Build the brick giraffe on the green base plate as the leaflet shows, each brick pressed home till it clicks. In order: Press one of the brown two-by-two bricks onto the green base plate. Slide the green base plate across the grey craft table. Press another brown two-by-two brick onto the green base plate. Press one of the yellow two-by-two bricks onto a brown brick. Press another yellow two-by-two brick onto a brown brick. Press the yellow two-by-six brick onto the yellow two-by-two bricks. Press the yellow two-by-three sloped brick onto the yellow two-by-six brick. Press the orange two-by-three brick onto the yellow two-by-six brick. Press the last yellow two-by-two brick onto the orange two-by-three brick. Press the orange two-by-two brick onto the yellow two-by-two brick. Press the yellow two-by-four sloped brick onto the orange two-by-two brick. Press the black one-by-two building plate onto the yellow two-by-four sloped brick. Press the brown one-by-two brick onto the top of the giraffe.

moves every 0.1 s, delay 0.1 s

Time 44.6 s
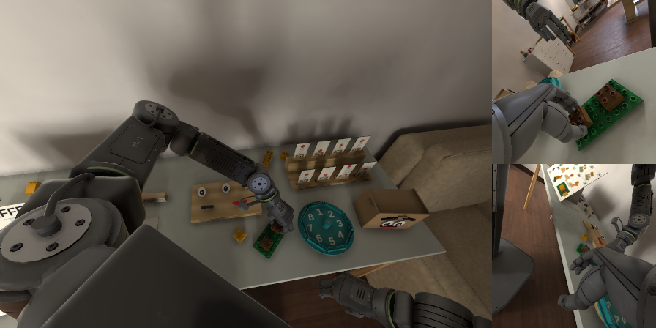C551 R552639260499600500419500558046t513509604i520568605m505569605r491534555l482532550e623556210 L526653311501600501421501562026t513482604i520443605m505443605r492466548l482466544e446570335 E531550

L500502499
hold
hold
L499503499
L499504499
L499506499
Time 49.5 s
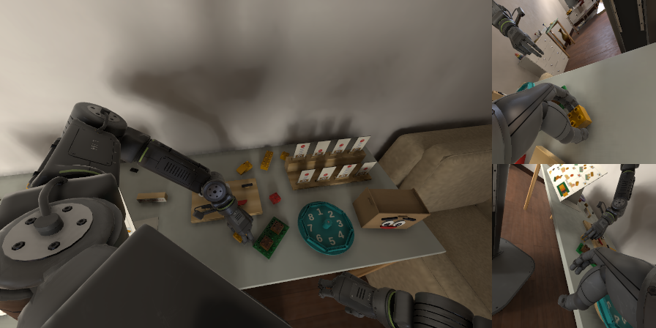C551 R553639260499600500419500558046t513509604i520568605m505569605r491534555l482532550e623556210 L494656306500600501423500563036t513486605i520438605m506437605r492467555l482467550e420566328 E531550

Lt500496500i500505500m500505500
Lt500495500i500505500m500505500
Lt500496499i499502499m500501499
Lt501487497i499505498m500505498r499499499l500499499
Lt502478493i498509497m499509496r500500497l501500498
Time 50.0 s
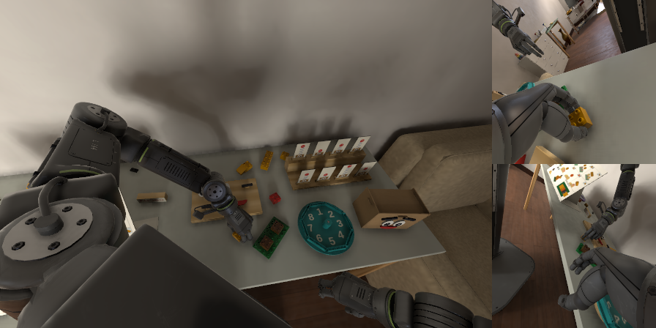C551 R553639260499600500419500558046t513509604i520568605m505569605r491534555l482532550e623556211 L494656306500600501423500563029t512483605i520442605m506442605r492467555l482467550e420566328 E531550

Lt502476493i499512497m499511496
Li499513497m499512496r500500498l501500498
Lr500500498l500500498
Lt502477493r500500498l500500498
Lm500511496r500500498l500500498
hold
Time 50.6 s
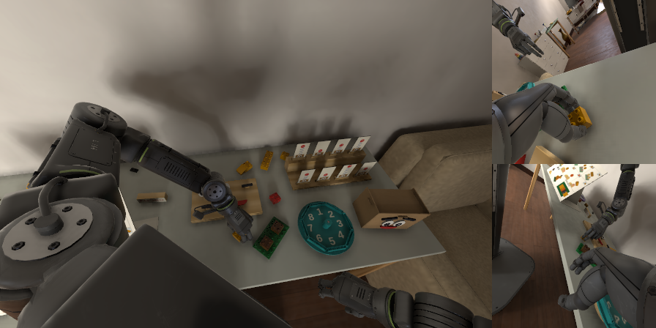C551 R553639260499600500419500558046t513509604i520568605m505569605r491534555l482532550e623556210 L494656306500600501423500563026t512481604i521443605m505442605r492467551l482467546e420566328 E531550

L501493499r500500498l500499498
L502481499
L513471495500499500500
L529468489500497500500r500499499l500499499
L546471484500496500500
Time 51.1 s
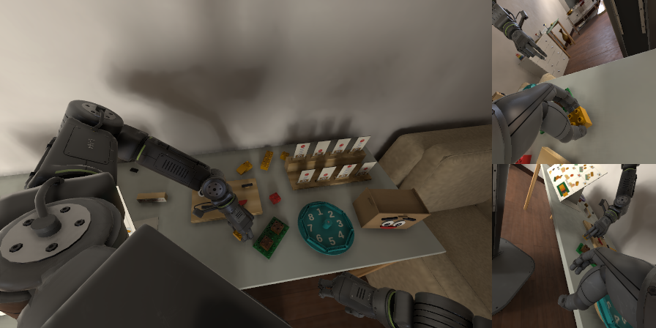C551 R553639260499600500419500558046t513509604i520568605m505569605r491534555l482532550e623556210 L495651305500600501422500563026t512481604i521443605m506442605r492467549l482466544e419565327 E531550

L555476480500495500500e545501520
L549488482500496499500e545505517
L533504487r499499499
L517513492
L506511496
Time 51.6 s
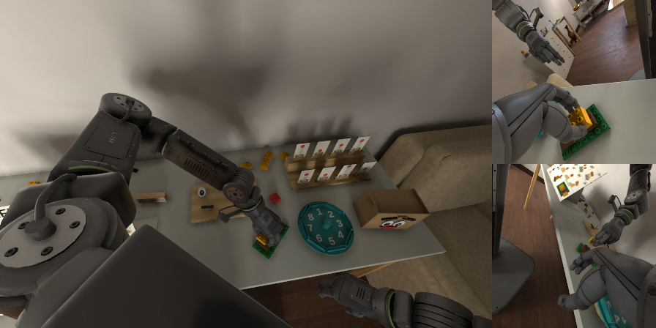C551 R552639260499600500419500558046t513509604i520568605m505569605r491534555l482532550e623556210 L514644299500600501419499559026t512481604i521443605m506442605r492466548l482465543e434565334 E531550

hold
hold
Lt503476492r500499499
hold
hold
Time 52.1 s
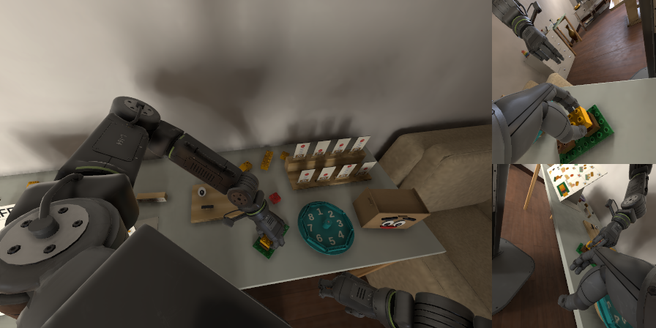C551 R552639260499600500419500558046t513509604i520568605m505569605r491534555l482532550e623556210 L516647298500600500419500558026t512481604i521443605m506442605r491465547l482465543e437567334 E531550

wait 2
L499503500499499500500
L499505500499498500500
L499505500
L499503500
L499502500
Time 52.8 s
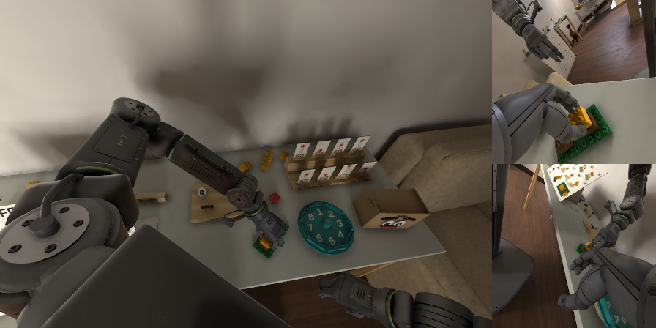C551 R552639260499600500419500558046t513509604i520568605m505569605r491534555l482532550e623556210 L516648298500600499418501557026t512481604i521443605m506442605r491464547l482465543e436568334 E531550

L499502499
L499502499t504477493
L500502499
hold
hold
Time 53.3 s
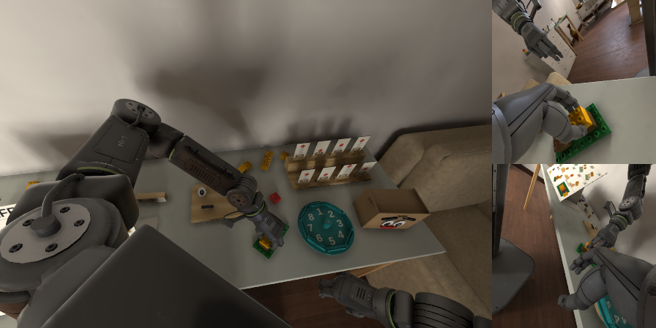C551 R552639260499600500419500558046t513509604i520568605m505569605r491534555l482532550e623556210 L516649298500600499418501557026t513481604i521443605m506442605r491464547l482465543e437568334 E531550

Lt502476493l501502502
hold
hold
Ll501501501
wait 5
L499499499
L499498499
L500498500499502500500
L501498500499503500500
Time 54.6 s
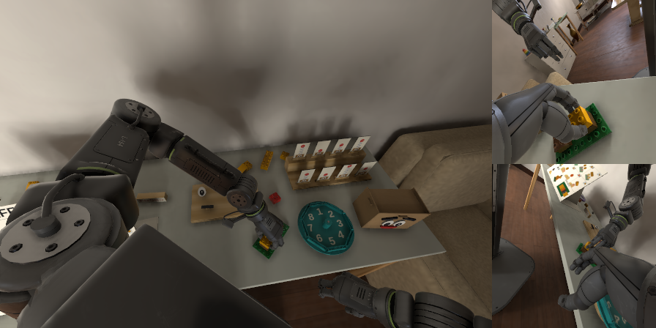C551 R552639260499600500419500558046t513509604i520568605m505569605r491534555l482532550e623556210 L516649298500600499418501557026t513482604i521443605m506443605r492464547l483468545e436568334 E531550

L501499500499503501500
L500500499
L499501499
L499502499
L499502499
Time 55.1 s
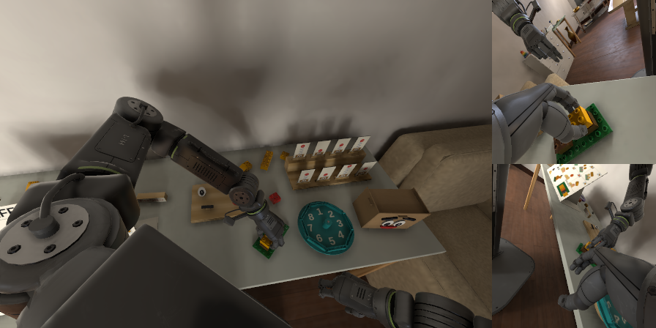C551 R552639260499600500419500558046t513509604i520568605m505569605r491534555l482532550e623556210 L516649299499600498420501559026t513482604i521443605m506443605r492464547l483468545e438568334 E531550

L499502499
L499502499
hold
hold
L499503499
L499505499
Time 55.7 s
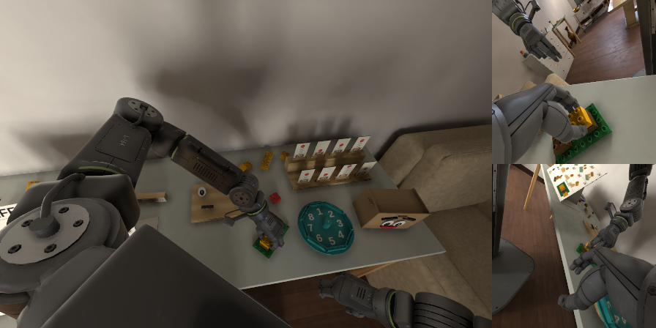C551 R553639260499600500419500558046t513509604i520568605m505569605r491534555l482532550e623556211 L516649299500600498420501560026t513481604i521443605m506443605r492464547l483468545e438568334 E531550

L499506499
L499507499
L500508499
L500508499
L499507499
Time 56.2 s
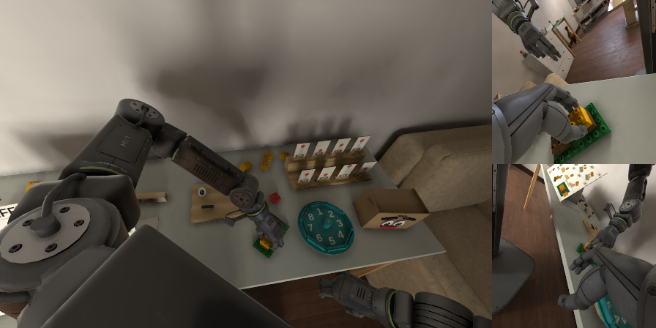C551 R553639260499600500419500558046t513509604i520568605m505569605r491534555l482532550e623556211 L516650299500600498420501559026t513482604i521443605m506443604r492464547l483468545e438569334 E531550

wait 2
L499503499t502481496i499509498m500508498
L499500499t501494499i500503499m500503499
L499499499t500501500i500499500m500499500
Lt500501500
Lt500501500i500498500m500498500
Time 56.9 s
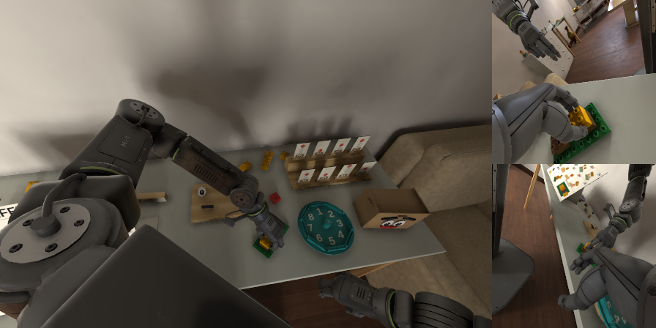C551 R552639260499600500419500558046t513509604i520568605m505569605r491534555l482532550e623556211 L516650299499600498420500559028t513483605i521443605m506442604r492464547l483468545e438569334 E531550

Lt500502500i500498500m500498500
Lt500505500i500493500m500494500r500501501l500500501
Lt500507500i499490500m500491501r500502503
Lt500505500i499492500r500501505l500499503
Lt500502500r500501503
Lm499498500r500500502l500500502
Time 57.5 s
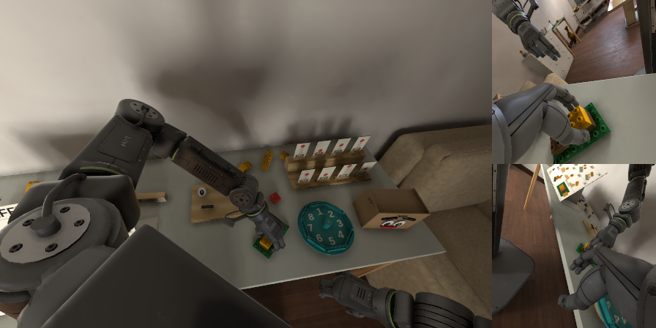C551 R552639260499600500419500558046t513509604i520568605m505569605r491534555l482532550e623556210 L516650298499600498420501559045t513490605i520433605m506433605r492466550l482468546e438569334 E531550

Lr500499503l500500501
L499492499t500504500i500496500m499496500r500500503l500500502
L499479500m500496500r500500503
L498466508501497500500
L494459521501492500500r500500501
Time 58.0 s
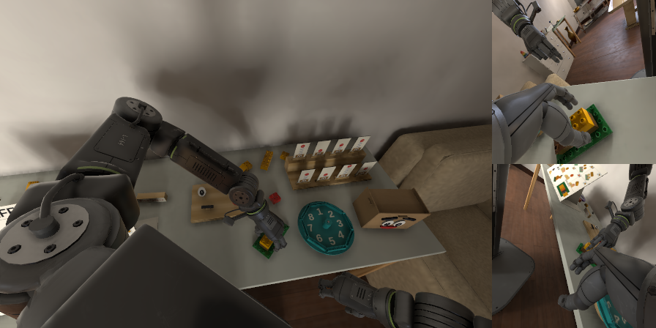C551 R552639260499600500419500558046t513509604i520568605m505569605r491534555l482532550e623556210 L516647299499600498420501559053t513493605i520428605m505428605r492466554l482467550e437568334 E531550

L491464536500485500500e471476494
L487477548500481500500e470482491
L486490556500478500500e473489490
L486498559500476500500e478492491
L487500560501476500500e482495492
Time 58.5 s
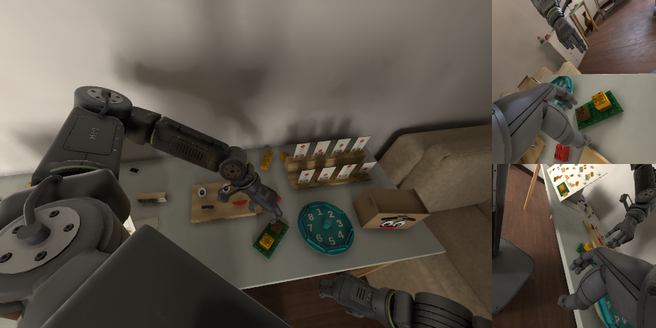C551 R553639260499600500419500558046t513509604i520568605m505569605r491534555l482532550e623556211 L512636316500600499408500539054t513494605i520428605m505428605r492466555l482467550e426560332 E531550

L490501559501476500500
L494501558501476501500
L498501557501476501500
L503500555501476500500
L508500554501476500500
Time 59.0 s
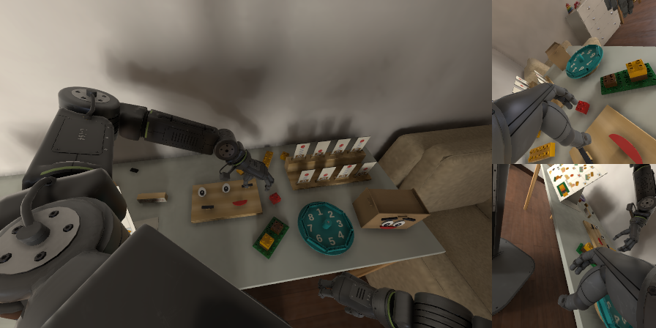C551 R553640260499600500419500558046t513509604i520568605m505569605r491534555l482532550e623557210 L509637341499600499400500504054t513494605i520428605m505428605r492466555l482467550e422559330 E531550

L513500552501476500500e521499510
L518500551501476500500e527498512
L524500550502476500500
L530500548502475500500
L535500546502475500500
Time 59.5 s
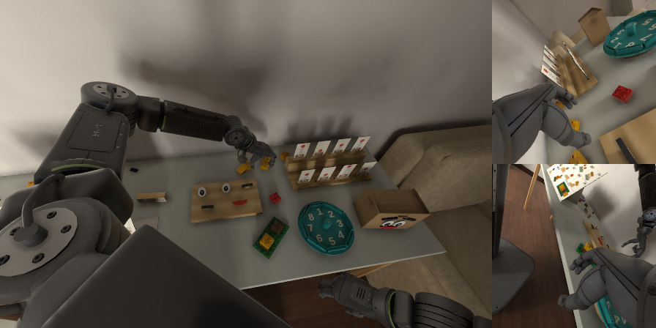C551 R553639260500600500419500558046t513509604i520568605m505569605r491534555l482532550e623556210 L515636364500600499405500470054t513494605i520428605m505428605r492466555l482467550e430558333 E531550

L540500545501476500500
L544499544501476500500
L546500543501476500500e564509506
L544506541502477500500
L541515538502478500500
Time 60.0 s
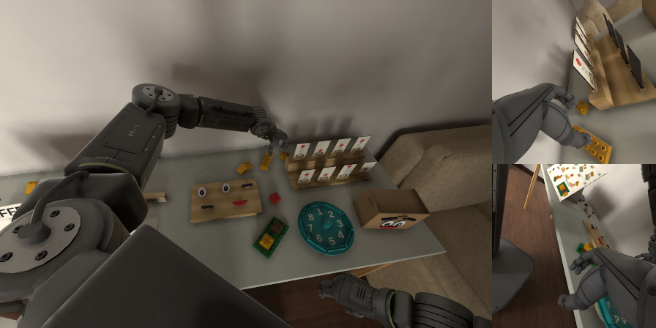C551 R552639260500600500419500558046t513509604i520568605m505569605r491534555l482532550e623556210 L532637383500600498421499438054t513494605i520428605m505428605r492466555l482467550e450562337 E531550

L532525529502483500500
L520531517
L509528506502495500500
hold
L501508498
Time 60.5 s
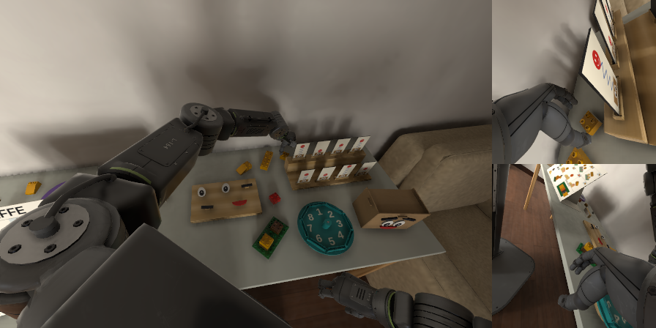C551 R552639260499600500419500558046t513509604i520568605m505569605r491534555l482532550e623556210 L542647393500600499434499425054t513494605i520428605m505428605r492466555l482467550e472571334 E531550

hold
hold
hold
L499499499
hold
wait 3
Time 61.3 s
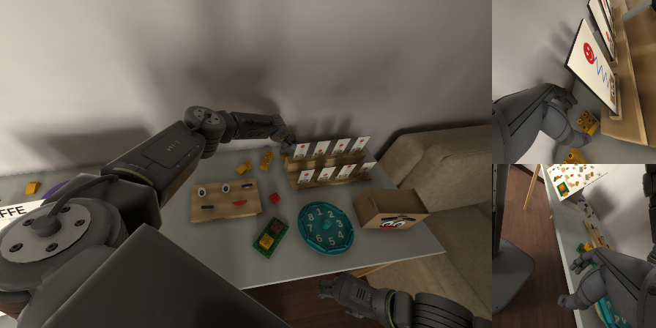C551 R552639260499600500419500558046t513509604i520568605m505569605r491534555l482532550e623556210 L542649393500600500435500424054t513494605i520428605m505428605r492466555l482467550e473573333 E531550

hold
L498499498
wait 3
L499507499
L499515499
L500521498
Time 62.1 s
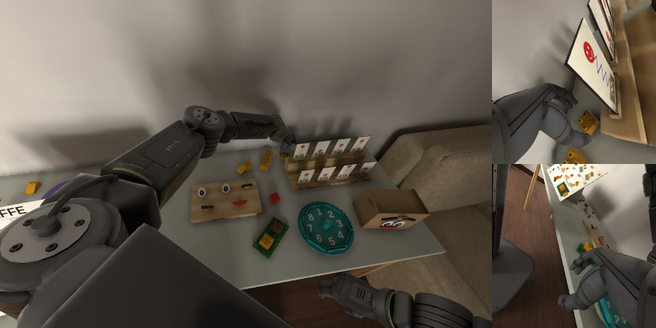C551 R552639260499600500419500558046t513509604i520568605m505569605r491534555l482532550e623556210 L542649393500600500435500424054t513494605i520428605m505428605r492466555l482467550e473573333 E531550

L500520498
L499514498
L499506499500500499500
hold
hold
